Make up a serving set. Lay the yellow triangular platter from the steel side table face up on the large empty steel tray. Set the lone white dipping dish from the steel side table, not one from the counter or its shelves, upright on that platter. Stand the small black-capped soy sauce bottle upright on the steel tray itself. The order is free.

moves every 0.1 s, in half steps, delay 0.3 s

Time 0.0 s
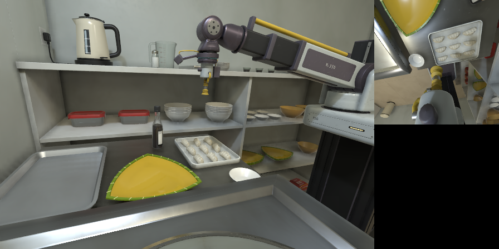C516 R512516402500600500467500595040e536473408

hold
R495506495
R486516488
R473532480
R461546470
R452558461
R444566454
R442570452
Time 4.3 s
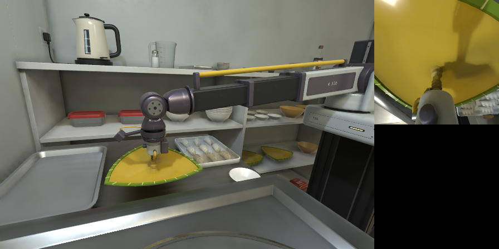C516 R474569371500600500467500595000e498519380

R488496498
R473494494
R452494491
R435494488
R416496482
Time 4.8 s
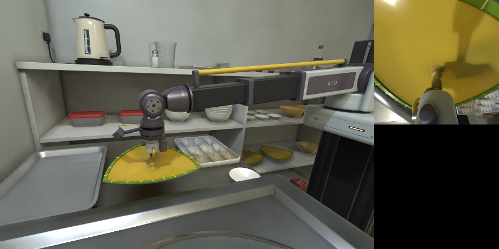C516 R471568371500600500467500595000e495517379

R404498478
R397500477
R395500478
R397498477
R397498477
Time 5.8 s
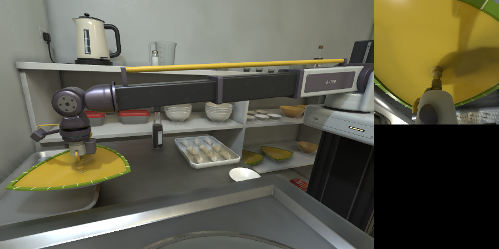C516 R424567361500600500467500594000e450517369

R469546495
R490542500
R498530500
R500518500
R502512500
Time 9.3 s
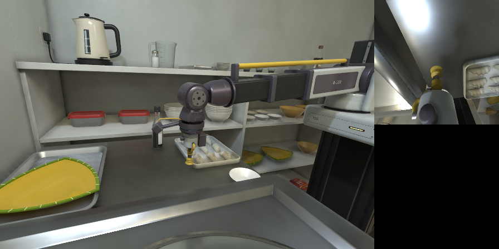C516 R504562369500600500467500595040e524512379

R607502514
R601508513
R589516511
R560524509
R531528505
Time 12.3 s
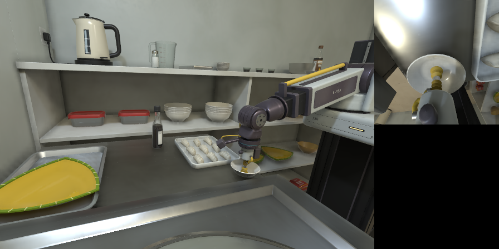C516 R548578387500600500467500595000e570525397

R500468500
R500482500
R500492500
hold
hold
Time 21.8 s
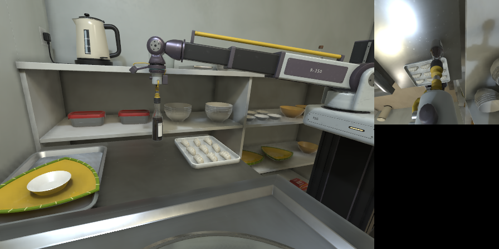C516 R467525437500600500467500595000e491480437

hold
R489496496
R478494487
R460494478
R447494472
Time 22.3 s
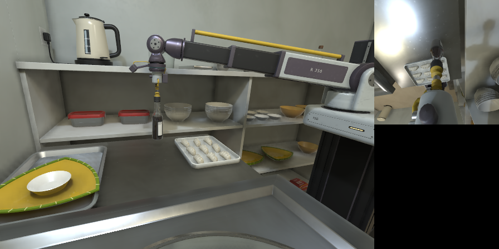C516 R466524437500600500467500595000e491479437

R434494466
R425496461
R420498456
R420500456
R423498457
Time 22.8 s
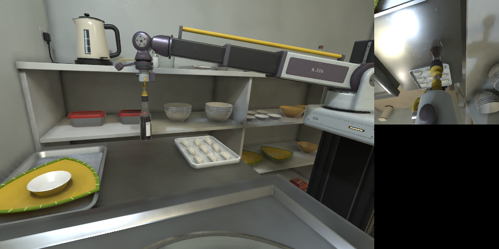C516 R453523430500600500467500595000e480478432

R420498456
R418498456
R421498458
R421498458
R420500456
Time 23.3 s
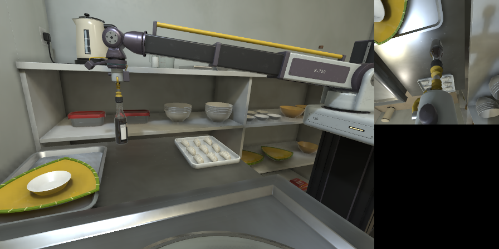C516 R432523418500600500467500595000e459477421

R420504456
R429508460
R449524473
R474540486
R491540493
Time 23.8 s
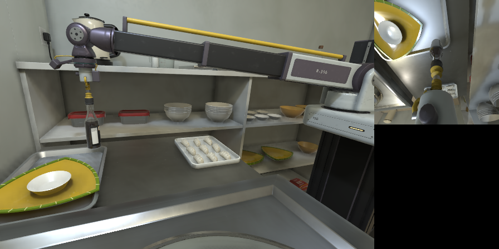C516 R410524406500600500467500594000e437478411

R498528498
R500518500
R500512500
R502506500
hold
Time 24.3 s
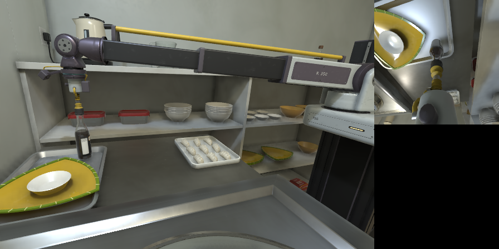C516 R405533403500600500467500595000e430485407

hold
hold
R500504500500500498530
R500502500
R500500500
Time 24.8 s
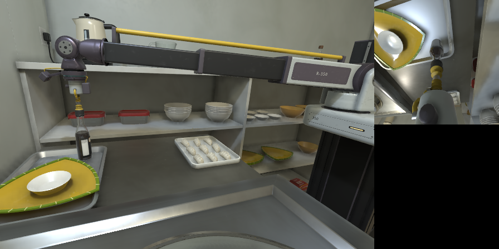C516 R405534403500600500467500595000e430487407

R500498500
R500492500
R500484500
R500470500
R502454502
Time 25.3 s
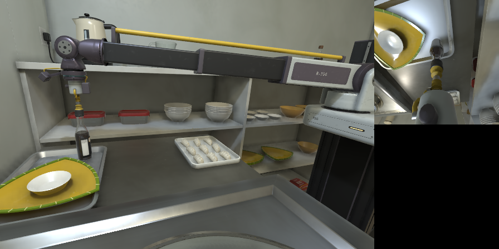C516 R405533403500600500467500595040e430487407

R514436502
R529424504
R550430507
R562448509
R556466508
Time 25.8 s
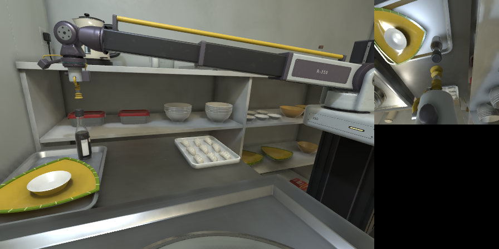C516 R407522404500600500467500595040e431478407

R539480506
R519490503
R506496501
hold
hold
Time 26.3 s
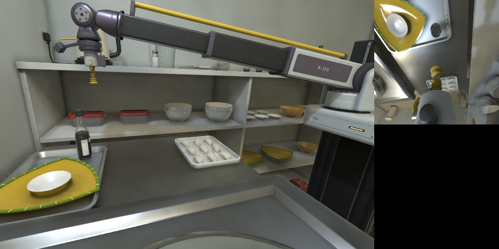C516 R420511405500600500467500595040e444466409

hold
hold
hold
hold
hold
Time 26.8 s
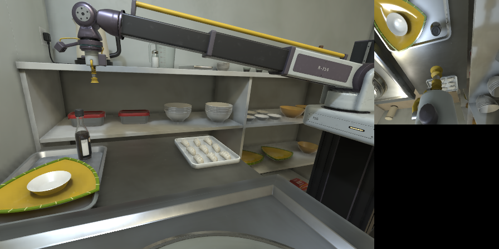C516 R420511405500600500467500595040e444466409

hold
hold
hold
hold
hold
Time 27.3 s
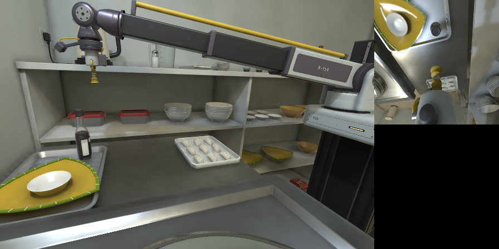C516 R420511405500600500467500595040e444466409

hold
hold
hold
hold
hold
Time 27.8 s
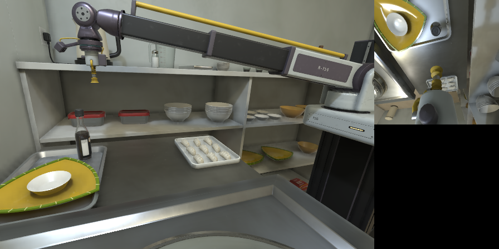C516 R420511405500600500467500595040e444466409

done
